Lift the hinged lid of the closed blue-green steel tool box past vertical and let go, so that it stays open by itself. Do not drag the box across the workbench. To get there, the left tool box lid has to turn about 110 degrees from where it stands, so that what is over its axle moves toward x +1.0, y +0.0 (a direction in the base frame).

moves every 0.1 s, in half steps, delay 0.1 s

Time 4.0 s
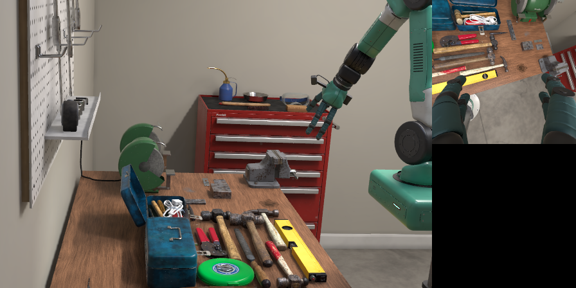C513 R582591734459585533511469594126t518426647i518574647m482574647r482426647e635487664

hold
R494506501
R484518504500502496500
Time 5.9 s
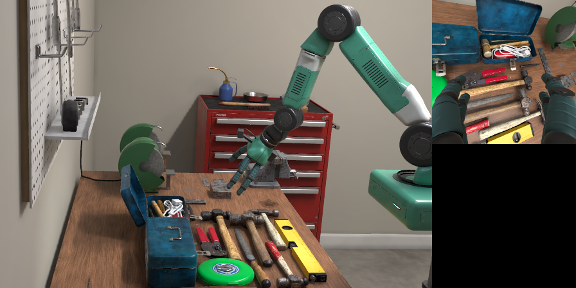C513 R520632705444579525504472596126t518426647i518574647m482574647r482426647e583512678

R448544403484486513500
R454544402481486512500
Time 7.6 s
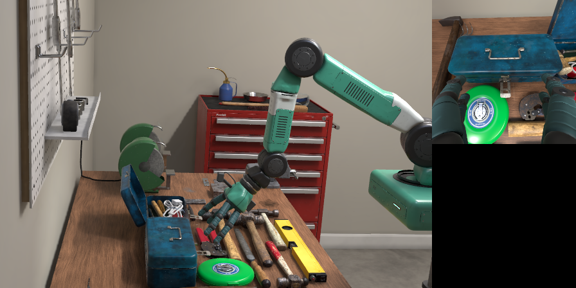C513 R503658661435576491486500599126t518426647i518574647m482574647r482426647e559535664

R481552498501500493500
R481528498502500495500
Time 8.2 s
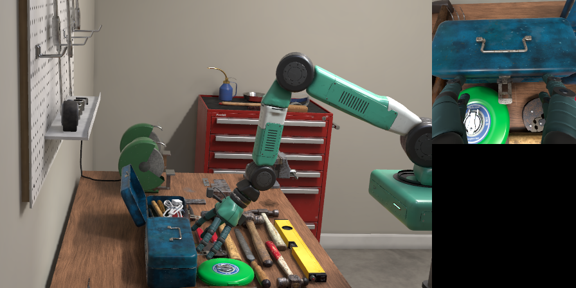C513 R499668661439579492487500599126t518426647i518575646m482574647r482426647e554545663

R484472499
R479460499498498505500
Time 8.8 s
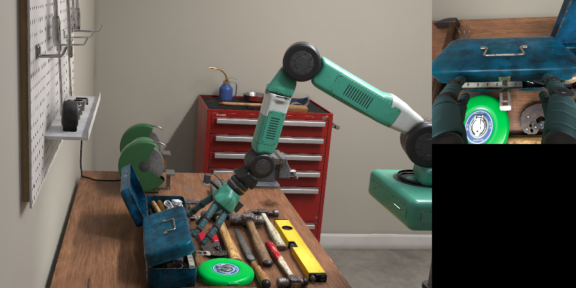C513 R494656660436576492487500599126t518426646i518575647m482574647r482426647e557537662

R435446493498498505500i500498500
R430452491498500505500t501501501
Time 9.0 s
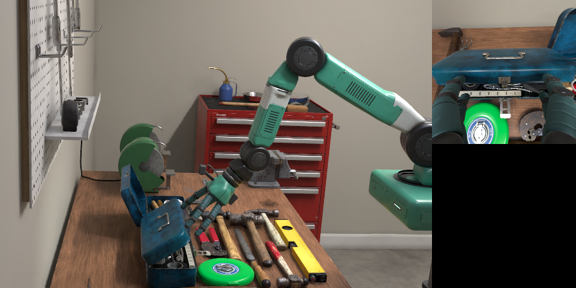C513 R489649660434574491487500599126t519425646i518575646m482574647r482426647e559534662

R427462490498500505500
R425468489498500505500t501502501i500498501
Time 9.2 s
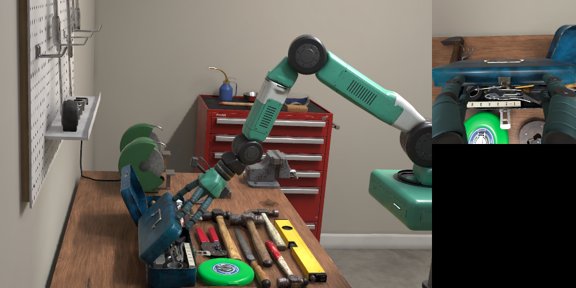C513 R482644659432573491487500599126t519425646i518575646m482574647r482426647e560532660

R420480489499500507500
R420490489499500507500
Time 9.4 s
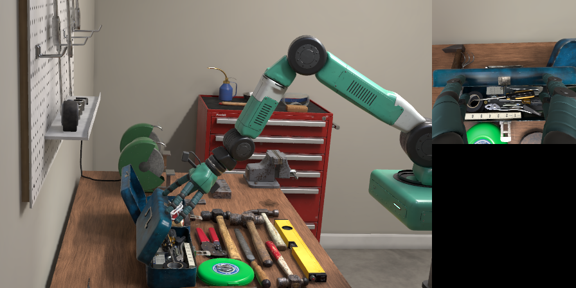C513 R475641658430571491487500599126t519425647i518575646m482574647r482426647e560533660

R423500490498500505500t499502501i500497502
R425508489498500505500
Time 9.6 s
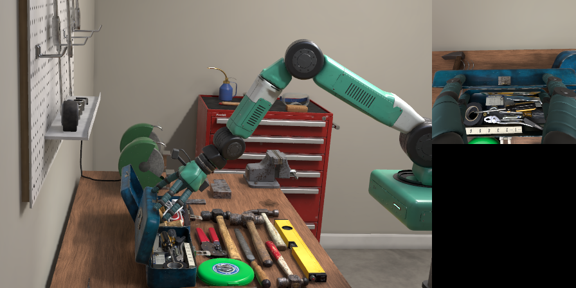C513 R467639657428569490486500599126t520425647i518575646m482574647r482426647e558535659

R435514491t498502500
R444520493497502504500
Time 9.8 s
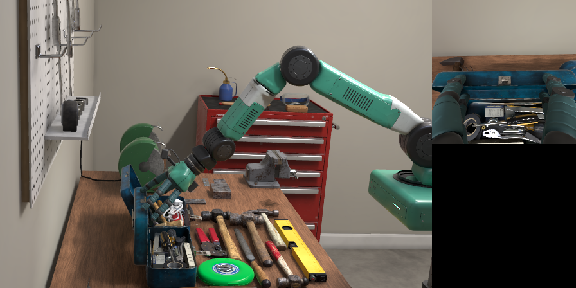C513 R459640656427568490486500599126t520426647i518575646m482574647r482426647e556540658

R454520494497502504500i500496502
R464520496499500503500i500496501
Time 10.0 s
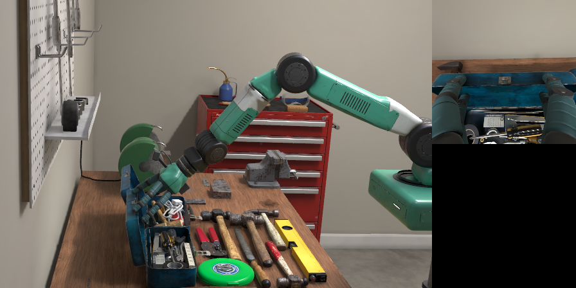C513 R454641655426567490487500599126t519426646i518575647m482574647r482426647e553544657

R476518497499500503500i500495501
R486514498
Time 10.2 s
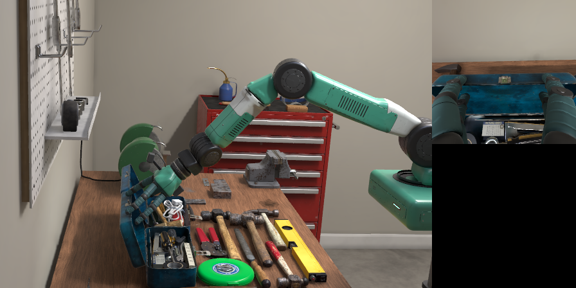C513 R450642654425566490487500599126t519427646i518574647m482574647r482426647e552548657

hold
R500506500t499501500
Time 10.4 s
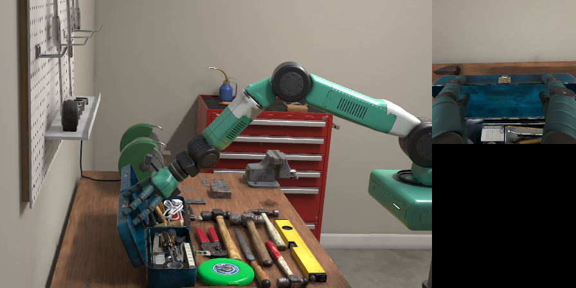C513 R449643654425565490487500599126t519427646i518573647m482574647r482426647e551550657

hold
hold
R502496499t499500501i500498501
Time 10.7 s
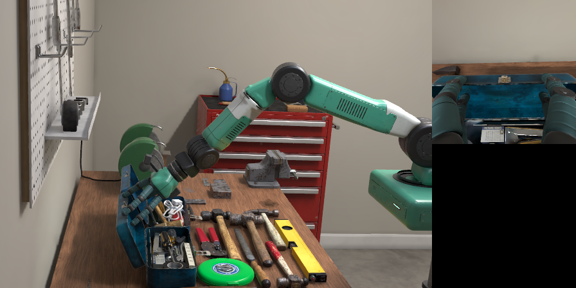C513 R448643654425565490487500599126t519427646i518573647m482574647r482426647e551551657

R504486500
R517472502501500497500t499500501
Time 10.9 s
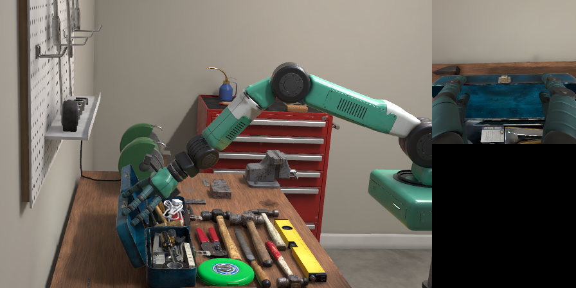C513 R448643654425565490487500599126t518427646i518573647m482574647r482426647e551551657

R534460505500500496500i500501500
R556452507501500493500t501499499i500502499
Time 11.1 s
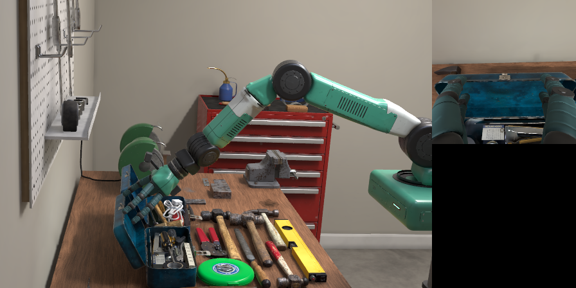C513 R450641654425566490487500599126t518427647i518571647m482574647r482426647e552548657

R574452509500500491500i500502499
R589452510502500490500
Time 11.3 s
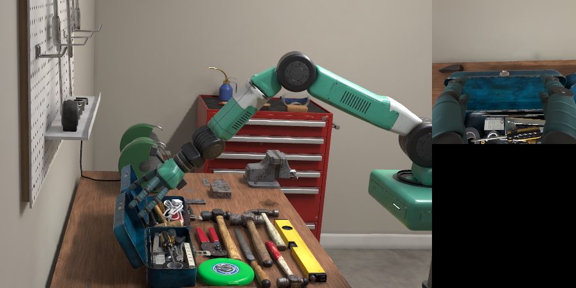C513 R455636655427567490487500599126t518427647i518572647m482574647r482426647e555541657

R597454513502500490500
R590460512501500488500i500501500
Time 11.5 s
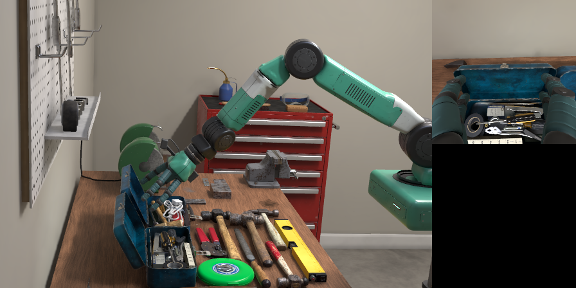C513 R463631656429569490487500599126t519426646i518573647m482574647r482426647e560533658

R579468509501500488500
R557480506
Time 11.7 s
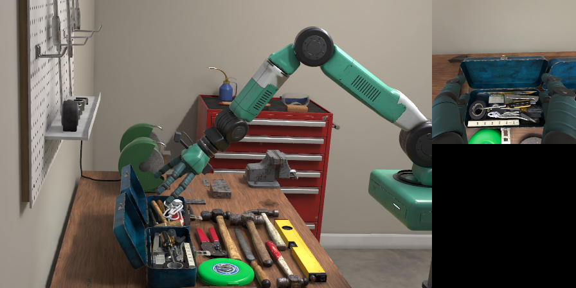C513 R473627658431572491487500599126t519426646i518574647m482574647r482426647e565525658

R536490504502500495500
R517496502
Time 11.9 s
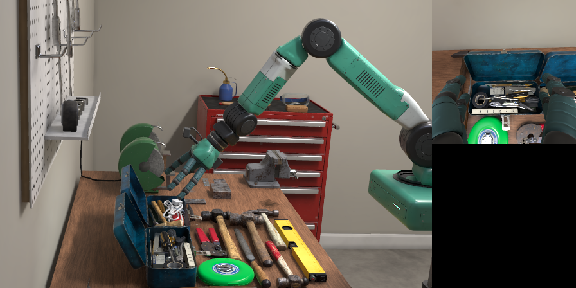C513 R479624658433574491487500599126t519426646i518574647m482574647r482426647e569520659

hold
hold
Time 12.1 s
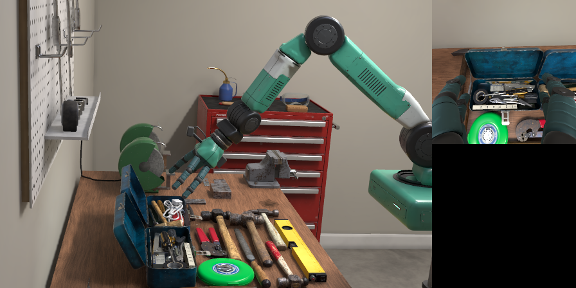C513 R481624659434575491487500599126t519426646i518574647m482574647r482426647e570519659

hold
hold
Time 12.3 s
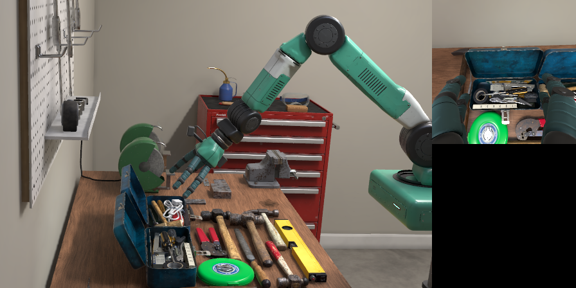C513 R481624659434575491487500599126t519426646i518574647m482574647r482426647e570519659

hold
hold
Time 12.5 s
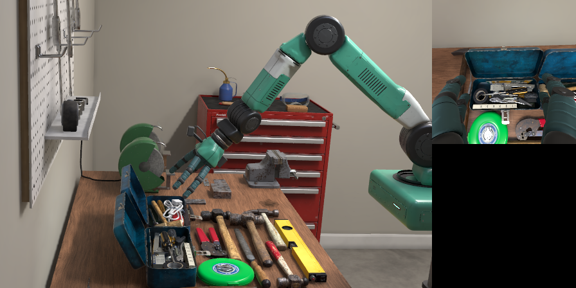C513 R481624659434575491487500599126t519426646i518574647m482574647r482426647e570519659

hold
hold
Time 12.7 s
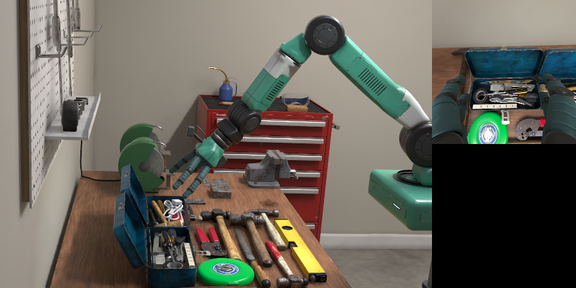C513 R481624659434575491487500599126t519426646i518574647m482574647r482426647e570519659

hold
hold
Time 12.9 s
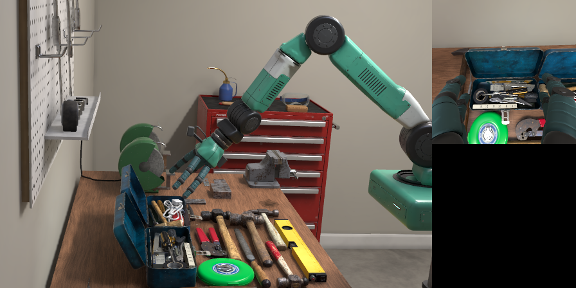C513 R481624659434575491487500599126t519426646i518574647m482574647r482426647e570519659

done
